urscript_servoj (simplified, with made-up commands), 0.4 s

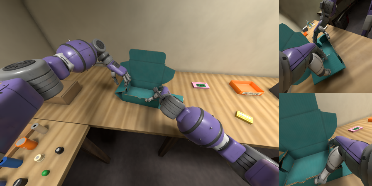R joints 51 33 -46 120 -4 -76 114, 546 -87 68, 51 51 -70, 72 -69 3, 96, tips 17 -22 117, 21 114 119, 4 115 120, -12 116 116. L joints 107 21 -85 41 121 -83 -89, 603 113 100, 2 -1 -100, 25 97 0, 35, tips 15 -22 125, 21 -72 126, 4 -73 126, -13 -73 122. Torso joints 440. Base. Head 0 46. Camera 162 0 474, 69 0 -72, 0 -100 0
right: servoj([0.8823, 0.5779, -0.8068, 2.0911, -0.0646, -1.3261, 1.9950])
right: rq_move(0)
right: set_thumb([0.017, -0.022, 0.117])
right: set_index([0.021, 0.114, 0.119])
right: set_middle([0.004, 0.115, 0.120])
right: set_ring([-0.012, 0.116, 0.116])
left: servoj([1.8755, 0.3742, -1.4809, 0.7159, 2.1067, -1.4513, -1.5509])
left: rq_move(161)
left: set_thumb([0.015, -0.022, 0.125])
left: set_index([0.021, -0.072, 0.126])
left: set_middle([0.004, -0.073, 0.126])
left: set_ring([-0.013, -0.073, 0.122])
set_torso([0.440])
set_base([0.000, 0.000, 0.0000])
set_head([-0.0014, 0.8044])

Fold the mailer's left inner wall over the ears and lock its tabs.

right: servoj([0.8817, 0.5773, -0.8018, 2.0784, -0.0376, -1.3218, 1.9956])
right: set_thumb([0.019, -0.021, 0.118])
right: set_index([0.016, 0.111, 0.120])
right: set_ring([-0.012, 0.115, 0.116])
left: servoj([1.8649, 0.3649, -1.4792, 0.6976, 2.1021, -1.4469, -1.5646])
left: rq_move(160)
left: set_ring([-0.013, -0.074, 0.122])
set_base([0.000, 0.000, -0.0001])
set_head([0.0002, 0.8038])
